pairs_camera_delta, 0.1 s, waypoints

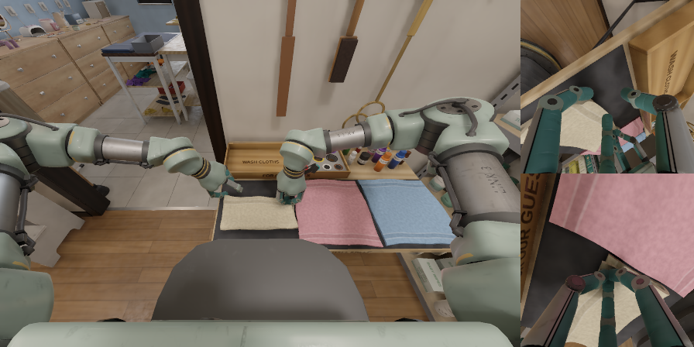R 94 93 608, 0 66 75, 0 75 -66, 0, tips 0 -3 147, 5 5 146, -5 5 147. L -103 49 620, 41 39 82, -11 -88 47, 46, tips 0 31 146, 27 -16 146, -27 -15 146. Base. Head 0 49. Camera 542, 0 -66 -75

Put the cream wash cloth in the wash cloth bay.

R: position x=+1 y=-5 z=-5 rotation rx=+0.8 ry=+0.0 rz=+0.0 thumb thumb_x=+0 thumb_y=-2 thumb_z=-2 index index_x=-2 index_y=-3 index_z=-3 middle middle_x=+2 middle_y=-3 middle_z=-4 | L: position x=-2 y=-8 z=+6 grip=+1 thumb thumb_x=+0 thumb_y=+0 thumb_z=+0 index index_x=+1 index_y=+0 index_z=+0 middle middle_x=+0 middle_y=+0 middle_z=+0 | base forward=+0 left=+0 turn_left=+0.0
